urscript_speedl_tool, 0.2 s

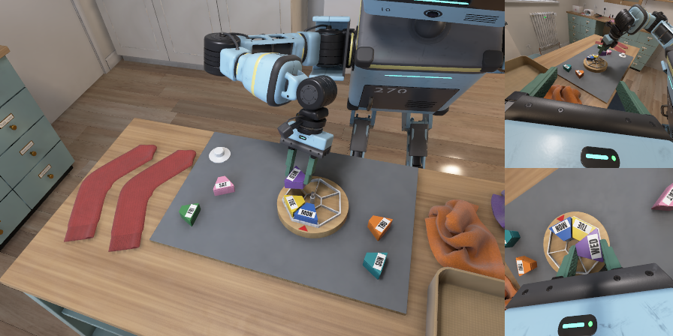R 48 685 591, -22 91 -35, -83 1 56, 41. L 530 528 593, -95 24 -20, -18 12 98, 110. Base. Camera 1600, -7 74 67, 100 9 0

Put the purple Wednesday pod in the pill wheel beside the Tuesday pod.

speedl(in_tool([-0.001, 0.005, 0.004, 0.00, 0.01, -0.04]), a=5) # right
rq_move(171) # right
speedl(in_tool([0.000, 0.000, 0.000, 0.00, 0.00, 0.00]), a=5) # left
rq_move(0) # left
set_base([0.000, 0.000, 0.00])
